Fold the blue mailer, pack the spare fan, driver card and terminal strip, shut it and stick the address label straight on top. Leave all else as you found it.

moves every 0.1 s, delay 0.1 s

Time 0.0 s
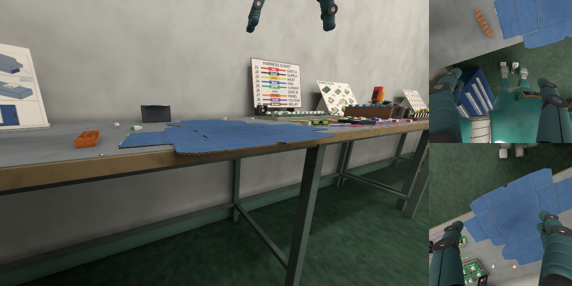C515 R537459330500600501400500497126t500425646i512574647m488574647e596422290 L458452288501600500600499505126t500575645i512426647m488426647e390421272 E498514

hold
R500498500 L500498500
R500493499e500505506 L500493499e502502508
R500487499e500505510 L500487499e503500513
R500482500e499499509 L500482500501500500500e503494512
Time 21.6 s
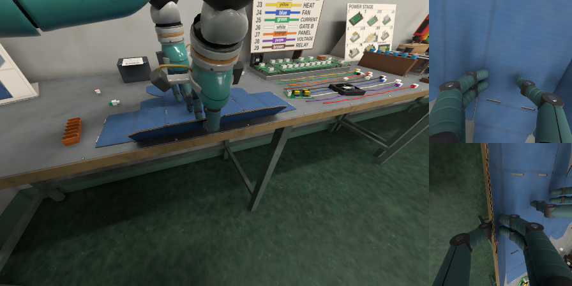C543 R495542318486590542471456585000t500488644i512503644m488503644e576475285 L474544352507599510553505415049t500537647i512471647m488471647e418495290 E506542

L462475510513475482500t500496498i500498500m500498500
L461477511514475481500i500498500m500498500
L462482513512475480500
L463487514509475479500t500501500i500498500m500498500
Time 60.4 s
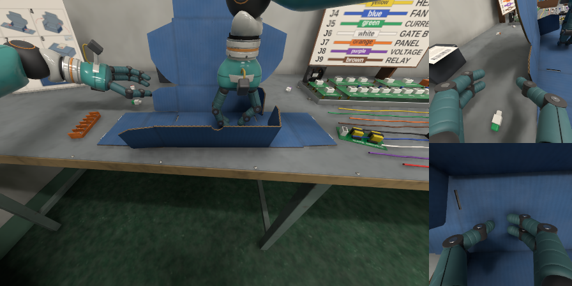C542 R512550329499600501400499499019t500482642i512518644m488519644e576482290 L446542362583539540536519409053t500536645i512465646m488466646e407515265 E500542

Rt500494503m500505503 L500500502
Rt500493503i500506503
Rm500506503
Rt500492503
hold
Ri500507503
L500501502
L500501503
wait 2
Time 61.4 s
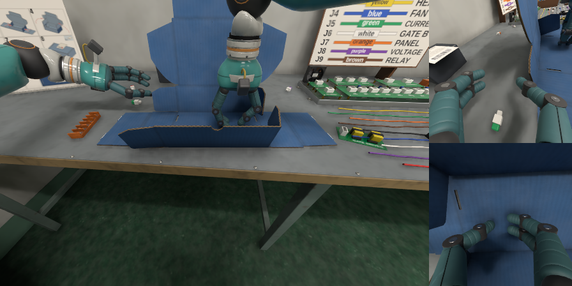C542 R512550329499600501400499499020t500482642i512519644m488519644e577482290 L446542362583539541536519409053t500536645i512465646m488466646e407515265 E500542

hold
Rm500507503 L501498501
L503495501
L514498501
L525502500
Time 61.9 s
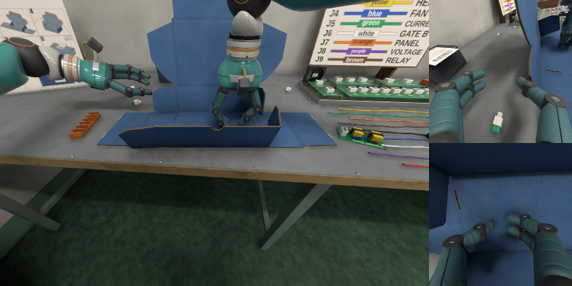C542 R512550329499600501400499499020t500482642i512519644m488519644e577482290 L446541362583539541536519409053t500536645i512465646m488466646e407515265 E500542

L526503495
L521501488499499499500
L516498480498499498500
L514496476496499497500
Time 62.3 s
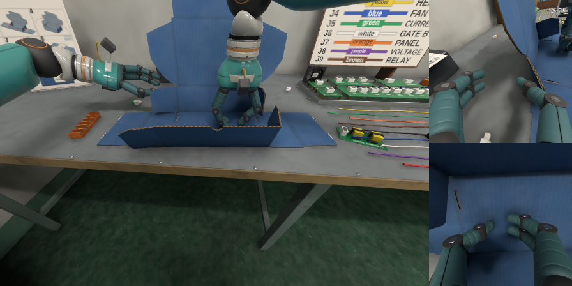C542 R512550328499600501400499499020t500482642i512519644m488519644e577482290 L456541360583539541536519409053t500535645i512465646m488466646e409519261 E500542

L517497478495502495500
L522499483494506493500
L527501491496510493500t500502501
L528503497499512494500t500501500
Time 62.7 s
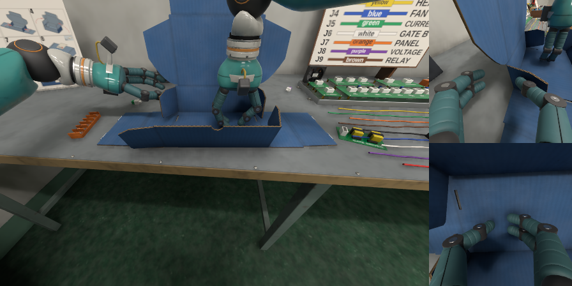C542 R512550329499600501400499499020t500482642i512519644m488519644e577482290 L463539350586536536534510407052t500534645i512465646m488466646e409524255 E500542

L523504500502509497500t500497500i500503500m500503500
L517504500503505499500t500492498i500506499m500506499
L511503500502502499500t500487498i500510499m500510499
L507503500502501499500t500487497i500510498m500510498
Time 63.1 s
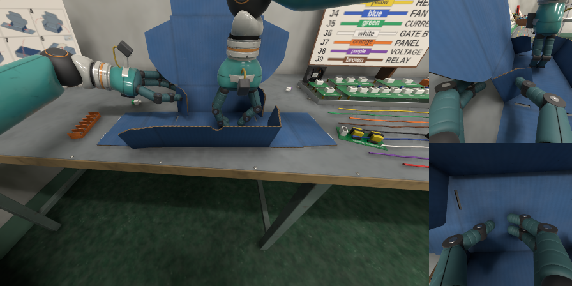C542 R512550329499600501400499499020t500482642i512519644m488519644e577482290 L473540348592530525522510403048t500532645i512467646m488468646e414524260 E500542

L505503500t500487497i500511498m500510498
L505503500501500500500i500510498m500508498
L505503500501500500500t500490498i500512498m500509499
L505503500502501499500t500492498i500511498m500508499
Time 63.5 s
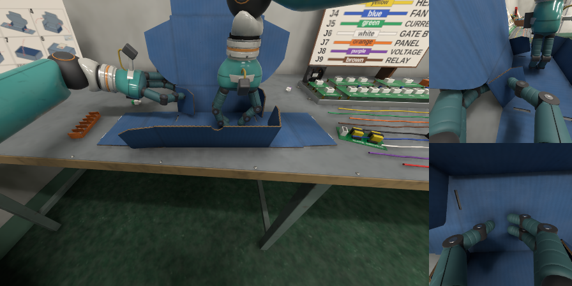C542 R512550329499600501400499499020t500482642i512519644m488519644e577482290 L476541348593529524522512403024t500519642i512476645m488479644e416525259 E500542

L505503499t500492498i500510498m500507499
L505502500501500500500t500493499i500509498m500506499
L504502500501500500500t500494499i500509498m500505499
L504503500t500495500i500508499m500504500
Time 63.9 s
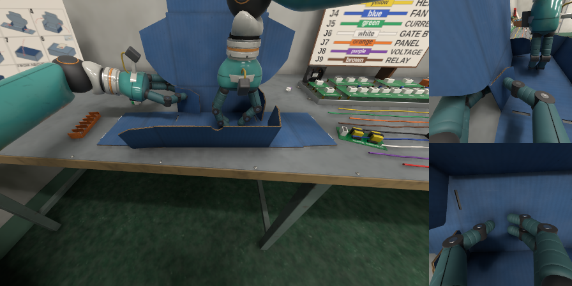C542 R512550329499600501400499499020t500482642i512519644m488519644e577482290 L478542347593528524521514403009t500512641i512483644m488487643e417526259 E500542

L504503500501500500500t500495499i500508499m500505500
L504503500t500497500i500505500m500503500
L505504500t500496499i500507498m500505499
L506504500m500505498
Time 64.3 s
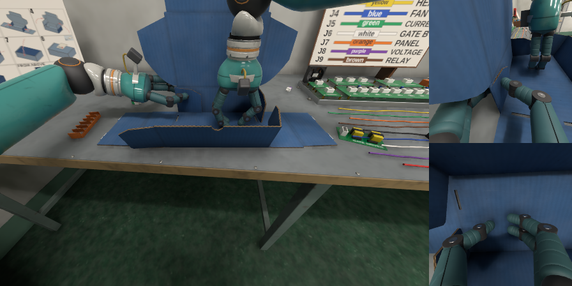C542 R513550329499600501400499499020t500482642i512519644m488519644e577482290 L479542347593527525521516404003t500508641i512486645m488489644e418526258 E500542

L506504500t500495499i500510497m500507498
L506505500t500497500i500508498m500506498
L500504500t500499500i500503499m500502499
L492502501499501501500t500501500i500499500m500499500
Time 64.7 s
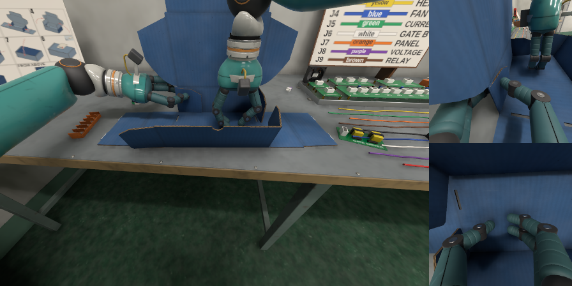C542 R513550329499600501400499499020t500482642i512519644m488519644e577482290 L479542346593527525521516404002t500507641i512485645m488489644e418527258 E500542

L482501501t500502500i500498500m500498500
L473499499500500501500t500500499i500500499m500501500
L467496493500500501500t500501500i500500499m500500499
L464494487t500503500i500498499m500498499
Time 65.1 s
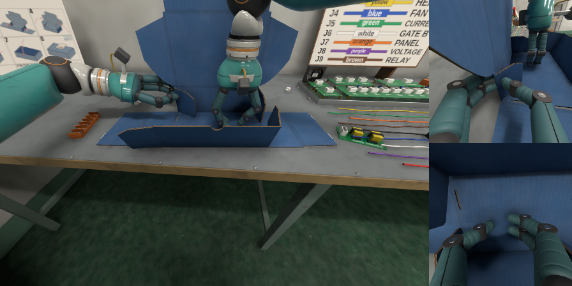C542 R512550328499600501400499499020t500482642i512519644m488519644e577482290 L471542345593528524521516403007t500509641i512483646m488487645e414526257 E500542

L464494480499501501500t500516503i500488501m500486501
L466494473499502502500t500511503i500495501m500492502
L470496467498503504500t500517503i500489501m500486502
L474498463497504505500t500508502i500496501m500494501
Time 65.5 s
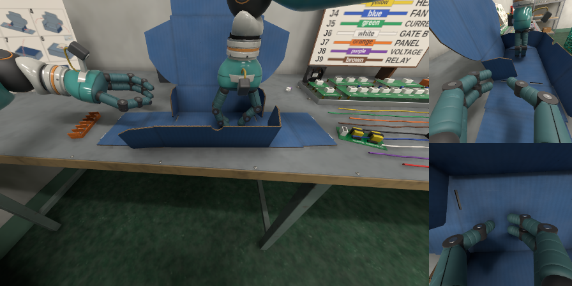C542 R512550329499600501400499499020t500482642i512519644m488519644e577482290 L455538335592531523519516403025t500520643i512477646m488479645e404526249 E500542

L476500461497505506500t500511502i500492501m500491501e473496471
L480501459497505506500t500505501i500496501m500495501
L487502457496505504500t500507500i500494500m500493500
L495505456496504502500t500504500m500496500
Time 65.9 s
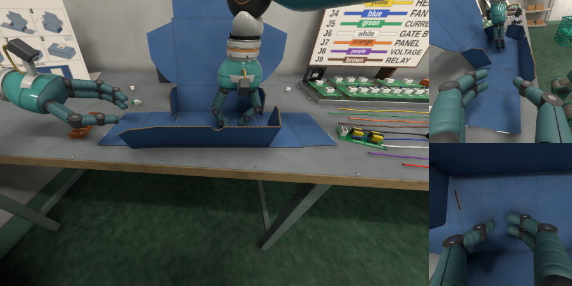C542 R512550329499600501400499499020t500482642i512519644m488519644e577482290 L446538317590540516512513402043t500531645i512470647m488470647e393525236 E500542

L502506455497503501500t500505500i500495500m500495500
L507507454497503500500t500504500i500496500m500496500
L509507457497503500500t500504500i500496500m500496500
L512508461497502500500t500503500i500497500m500497500
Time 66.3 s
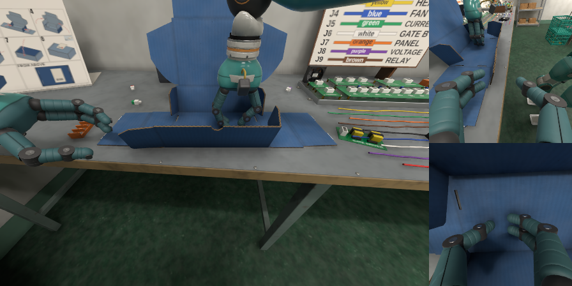C542 R512550329499600501400499499020t500482642i512519644m488519644e577482290 L447541296590542510507509401054t500536645i512465647m488465646e388526219 E500542

L517509471498502500500
L522509483
L527509494t500501500i500499500m500499500
L529508500
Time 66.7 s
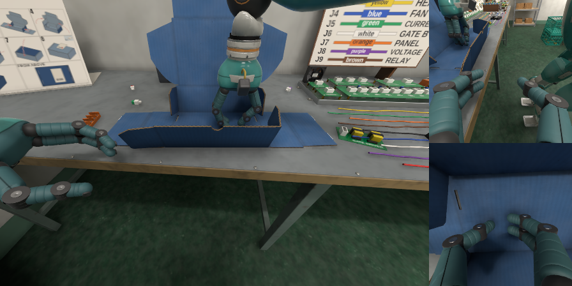C542 R512550329499600501400499499020t500482642i512519644m488519644e577482290 L455544285590542508505507400058t500538645i512463647m488463646e389528208 E500542

L519505503
hold
hold
L500501501
hold
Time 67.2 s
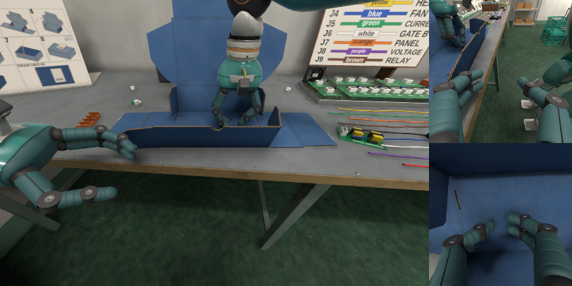C542 R512550329499600501400499499020t500482642i512519644m488519644e577482290 L461546285590542507505507400059t500539645i512463647m488463646e392531209 E500542

hold
L498500516
L496499530
L497499537500502500500
L500501536502505501500
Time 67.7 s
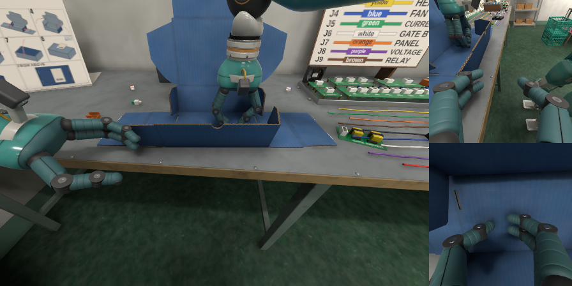C542 R512550329499600501400499499020t500482642i512519644m488519644e577482290 L460545293591542507505507400059t500539645i512463647m488463646e393530215 E500542

L506502534507508501500
L512502531512511500500
L518503524512512500500i500498500
L523502517509511500500t500499500i500498500
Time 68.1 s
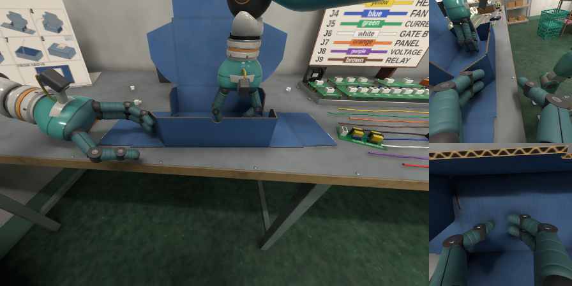C542 R513550329499600501400499499020t500482642i512519644m488519644e577482290 L464546306591542500491519402057t500539645i512466646m488463646e396529232 E500542

L523502510505508499500i500496500
L521502505503505499500t500497500i500500501m500503500
L515501502502501499500t500496500i500504500
L510500501t500491499i500509500m500507500
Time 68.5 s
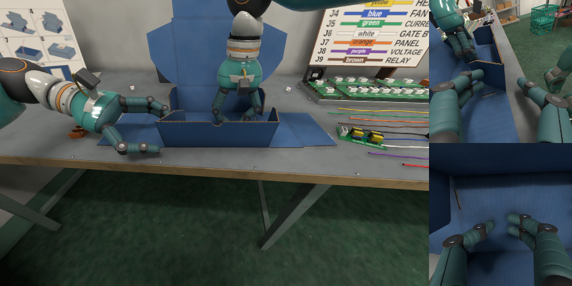C542 R512550328499600501400499499020t500482642i512519644m488519644e577482290 L473546310591541493481527405056t500537645i512464646m488464646e402529241 E500542

L507500501t500486497i500513498m500511498
L506500501500499499500
L506500501t500497499i500504499m500503499
L506500501499499499500t500505502i500498501m500497501
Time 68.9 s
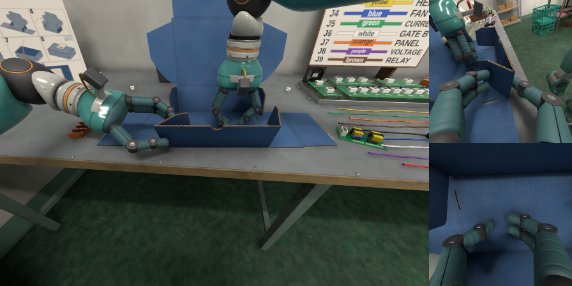C542 R512550329499600501400499499020t500482642i512519644m488519644e577482290 L475546310592540495483527405033t500524643i512475645m488474645e404530241 E500542

L506499501499498499500
L505500500499497499500
L505500500499497499500t500502500i500499500
L506500500499497500500m500499500
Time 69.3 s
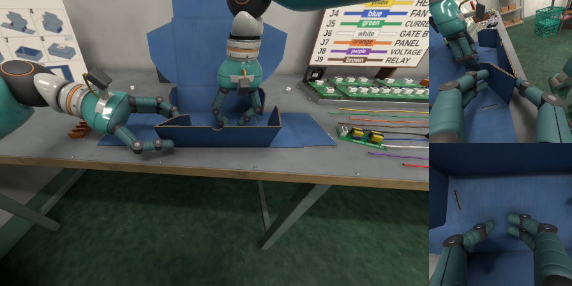C542 R512550329499600501400499499020t500482642i512519644m488519644e577482290 L478545309592538497486526405042t500530645i512472646m488470646e405531240 E500542

L506500499498497500500
L505500499498498499500
L504501500498499499500t500496500i500504500m500504500
L504501500498499498500
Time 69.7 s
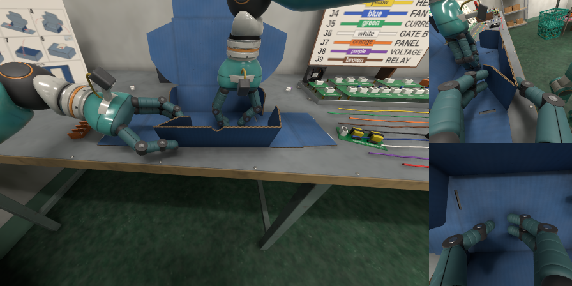C542 R512550329499600501400499499020t500482642i512519644m488519644e577482290 L480545309593537500490524404043t500531645i512472646m488470646e405532238 E500542

L505501499498499498500i500504500
L504500499498499499500t500496500i500504500m500504500
L504500500498499499500i500504500
L502501500498499499500t500497500i500504500m500503500
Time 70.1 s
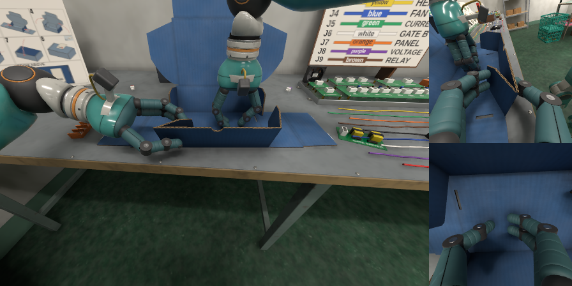C542 R512550329499600501400499499020t500482642i512519644m488519644e577482290 L482544308593536500492522403034t500526645i512476646m488474646e406533237 E500542

L495501502498500500500t500497500i500504500m500503500
L487501504499500502500t500497500i500504500m500503500
L481501506500500502500t500497499m500503499
L477501506500500502500t500497499i500504499
